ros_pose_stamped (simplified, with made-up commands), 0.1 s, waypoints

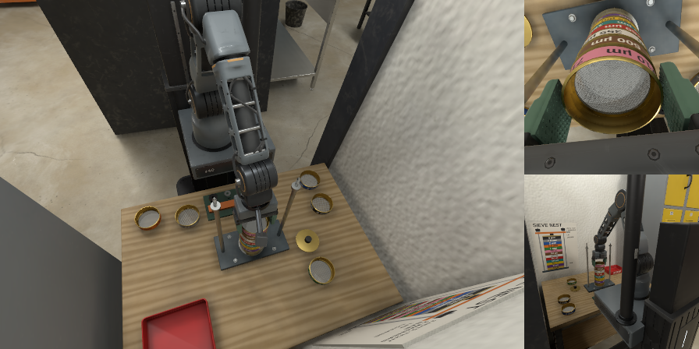R 440 27 192, 10 0 -99, -2 -100 0, 80. Base. Camera 689 -90 807, -52 25 -82, 33 94 8
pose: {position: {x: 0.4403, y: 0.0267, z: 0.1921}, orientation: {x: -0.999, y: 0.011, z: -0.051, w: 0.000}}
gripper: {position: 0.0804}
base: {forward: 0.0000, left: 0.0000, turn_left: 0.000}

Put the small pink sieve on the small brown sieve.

pose: {position: {x: 0.4401, y: 0.0268, z: 0.1928}, orientation: {x: -0.999, y: 0.011, z: -0.051, w: 0.001}}
gripper: {position: 0.0940}
base: {forward: 0.0000, left: 0.0000, turn_left: 0.001}
